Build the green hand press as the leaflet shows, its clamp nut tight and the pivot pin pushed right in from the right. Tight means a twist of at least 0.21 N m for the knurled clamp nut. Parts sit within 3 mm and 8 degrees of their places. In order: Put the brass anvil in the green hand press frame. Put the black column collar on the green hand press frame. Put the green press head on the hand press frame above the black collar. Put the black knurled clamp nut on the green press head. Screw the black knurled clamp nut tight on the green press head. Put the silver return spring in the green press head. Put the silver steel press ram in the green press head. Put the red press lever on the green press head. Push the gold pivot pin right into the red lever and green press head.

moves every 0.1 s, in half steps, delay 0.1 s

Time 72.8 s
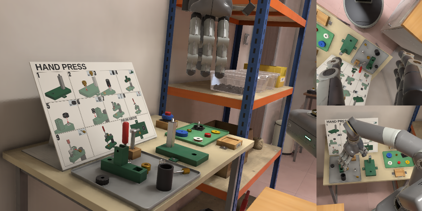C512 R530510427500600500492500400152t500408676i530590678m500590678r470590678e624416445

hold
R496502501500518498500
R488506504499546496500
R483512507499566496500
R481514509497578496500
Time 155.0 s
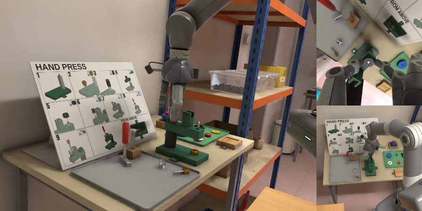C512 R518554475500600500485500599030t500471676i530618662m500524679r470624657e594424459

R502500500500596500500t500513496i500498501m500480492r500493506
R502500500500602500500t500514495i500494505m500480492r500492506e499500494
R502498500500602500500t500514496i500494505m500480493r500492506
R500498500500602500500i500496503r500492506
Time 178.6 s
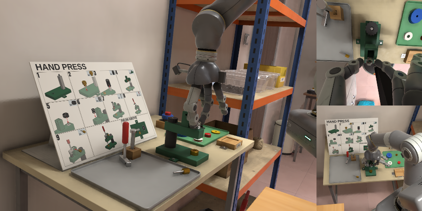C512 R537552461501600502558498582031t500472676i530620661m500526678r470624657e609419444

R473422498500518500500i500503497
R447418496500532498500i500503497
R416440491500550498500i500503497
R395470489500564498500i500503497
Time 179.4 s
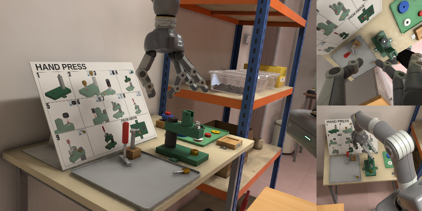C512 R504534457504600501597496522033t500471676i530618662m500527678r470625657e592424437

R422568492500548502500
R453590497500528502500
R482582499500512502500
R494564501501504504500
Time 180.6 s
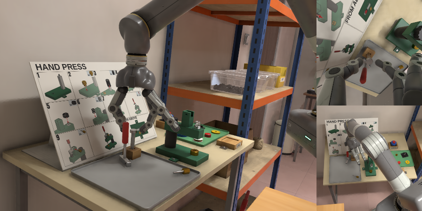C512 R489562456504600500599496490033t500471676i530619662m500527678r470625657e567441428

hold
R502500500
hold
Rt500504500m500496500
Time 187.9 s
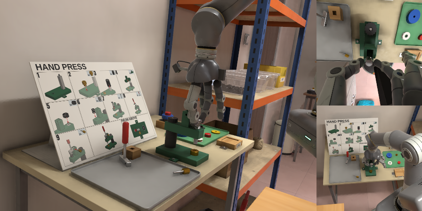C512 R537551461502600503558496581027t500474676i530600675m500523678r470597675e609418443

Ri500515489r500517488
Ri500512490r500513490
Ri500509492r500508493
hold
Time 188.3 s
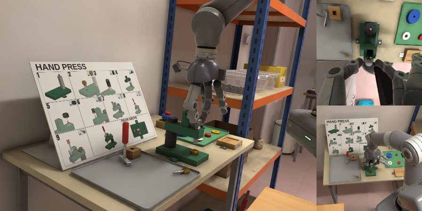C512 R537551461502600503558496581033t500471676i530619661m500527678r470620661e609418443

hold
R500470500t500501500i500501500m500497500
R498438498500496500500t500504499i500497503m500492498r500496503
R485420496500476500500t500501500i500500501m500498500r500501500
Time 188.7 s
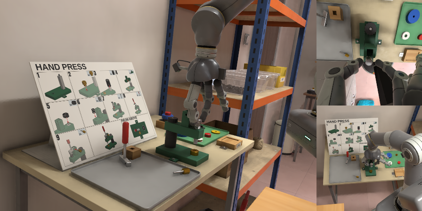C512 R537549461502600503558496581033t500471676i530624657m500527678r470624657e611418444

R468424491500454500500i500501499m500502500
R451452486500432500500m500504501
R443482483500416498500
R440498481500412498500i500503497
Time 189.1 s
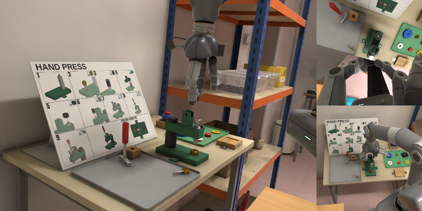C512 R531534459500600503529497596030t500472675i530623659m500525678r470624657e616417446

R438500482500412500500
R441500483500412500500
R441500483500412500500
R440502481498412502500
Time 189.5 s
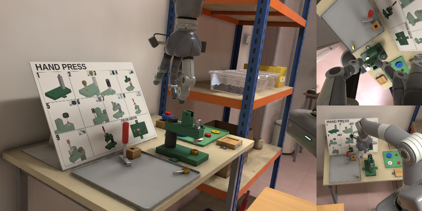C512 R517534455499600503462497592031t500472675i530622659m500526678r470624657e605420441

R440502481498412502500
R441508485500412502500
R441518483500412502500
R441532483500414500500
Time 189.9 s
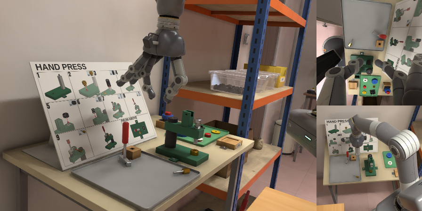C512 R504535451497600502412497548031t500472675i530622659m500526678r470624657e595423440

R441540483500414500500
R443544483498416502500
R447544484498420502500e448532504
R458536489500434502500
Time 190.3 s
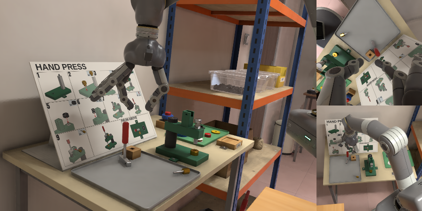C512 R491543447498600499401498483031t500472675i530622659m500526678r470624657e581430440

R468526491500454502500
R483512497498476502500
hold
hold
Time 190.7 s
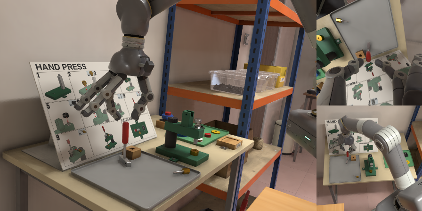C512 R484549445498600498414497449031t500472675i530622659m500526678r470624657e573435441

hold
hold
R502518498500504500500
R502538498500506500500
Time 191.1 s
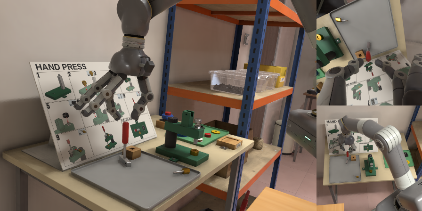C512 R484549445497600498414497449031t500472675i530622659m500526678r470624657e574434441

R502548498500506500500
R502548500
R502544500
R500538500
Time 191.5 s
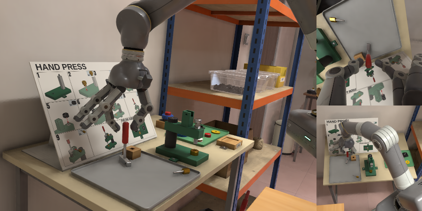C512 R484558444497600498412497452031t500472675i530622659m500526678r470624657e570437441

R500526500
R500512502
hold
hold
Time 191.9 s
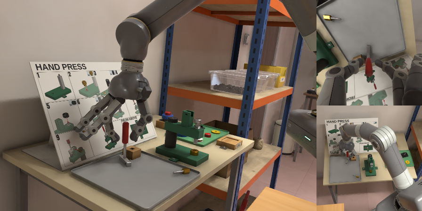C512 R484564444497600498412497452031t500472675i530622659m500526678r470624657e568439441

Rt500503500i500503498m500496500
Rt500511500m500488500
hold
Rt500501500m500498499
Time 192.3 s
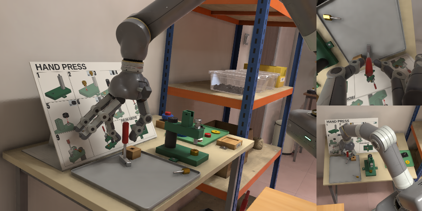C512 R484564444497600498412496452020t500477676i530624658m500520678r470624657e568439441

Rt500504499i500497502m500493497r500497503
Rt500509496i500493506m500484493r500493506
Rt500514494i500492506m500479491
R500496500i500492506m500482492r500492506
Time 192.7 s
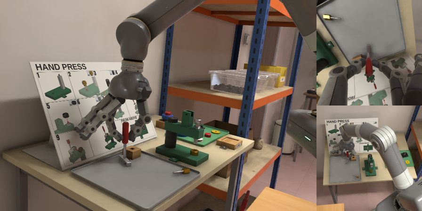C512 R484564444497600498412496452013t500479675i530620660m500516677r470620661e568439441

R500490500t500514495i500492506m500481492r500492506
R500476500t500513495i500492505r500492506
R500462500i500492505r500492505
R502456500i500492505r500492505
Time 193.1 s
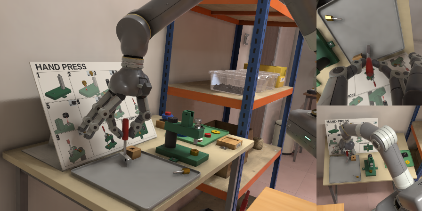C512 R484561444497600498412496452012t500480675i530610667m500516677r470611668e569438441

R502460500i500492505r500492505
R500478500i500492504r500492505
R500494500i500492504r500493504
Ri500493504
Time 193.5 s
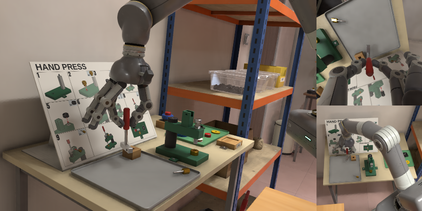C512 R484554444497600498412496452012t500480675i530601673m500516677r470602673e572436441

hold
R502496500500504500500
R509480503500522500500i500498501r500498501
R519462507500542500500
